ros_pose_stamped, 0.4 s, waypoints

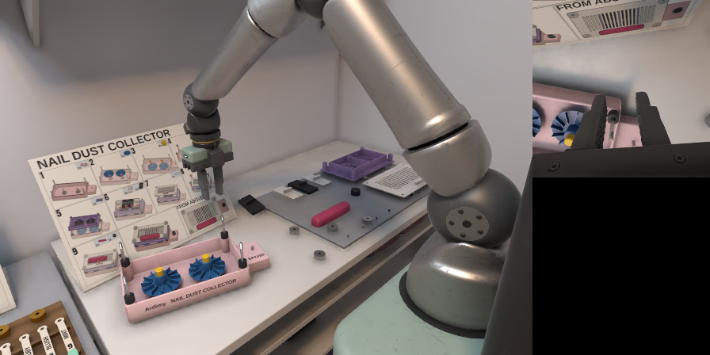R 567 109 137, 0 0 -100, 0 -100 0, 28. Base. Camera -108 498 492, 71 -59 -39, -65 -75 -5
pose: {position: {x: 0.5675, y: 0.1091, z: 0.1374}, orientation: {x: 1.000, y: -0.001, z: 0.000, w: 0.000}}
gripper: {position: 0.0277}
base: {forward: 0.0000, left: 0.0000, turn_left: 0.000}

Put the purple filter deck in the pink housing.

pose: {position: {x: 0.5675, y: 0.1094, z: 0.1375}, orientation: {x: 1.000, y: -0.001, z: 0.000, w: 0.001}}
base: {forward: 0.0000, left: -0.0774, turn_left: 0.000}
